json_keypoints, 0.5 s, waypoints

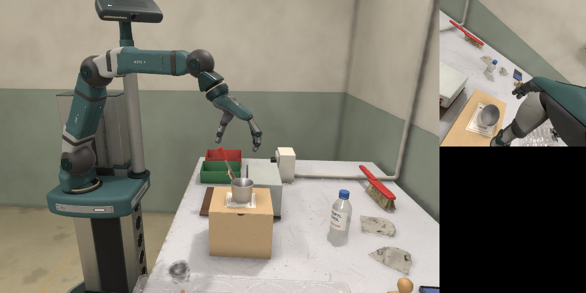R 217 574 324, -1 -6 -100, 28 96 -6, 96, tips 15 -8 124, 22 102 125, 4 102 125. Camera 1028 596 582, -95 -8 -32, -9 100 0
{"arm": {"points": [219.0, 580.2, 443.6, 200.9, 518.1, 327.1, 233.8, 628.9, 320.5], "thumb": [15.0, -8.5, 123.8], "index": [21.5, 102.3, 125.1], "middle": [4.2, 102.3, 125.1]}}

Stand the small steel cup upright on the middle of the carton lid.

{"arm": {"points": [217.4, 570.3, 467.6, 198.7, 508.4, 351.2, 232.4, 618.5, 344.4], "thumb": [15.0, -8.6, 123.8], "index": [21.5, 102.5, 126.0], "middle": [4.3, 102.5, 125.1]}}
